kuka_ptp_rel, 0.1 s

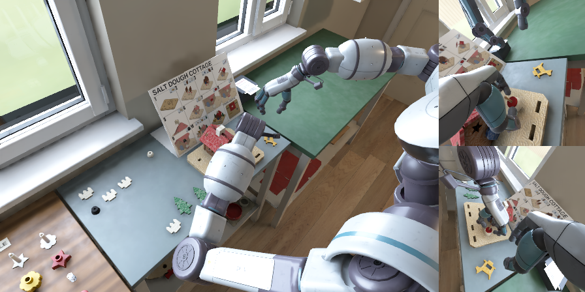R joints 122 74 -94 121 88 -50 1, 641 -269 172, 0 0 -100, 70 71 0, 45, tips 21 25 153, 30 91 155, 6 91 154. L joints 76 19 -58 111 37 -81 24, 650 -138 47, 1 0 -100, -71 71 -1, 21, tips 24 -29 134, 25 -86 136, 9 -55 88. Torso joints 393. Base. Camera 226 533 926, 42 -50 -75, -72 -69 6

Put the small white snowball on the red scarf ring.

R: GRIP(45.9)
L: PTP_REL {A1 0.59, A2 -0.17, A3 0.39, A4 0.36, A5 0.54, A6 -0.88, A7 0.18}
L: GRIP(23.8)
L: SET_middle({middle_x 0.0, middle_y 0.0, middle_z 1.1})
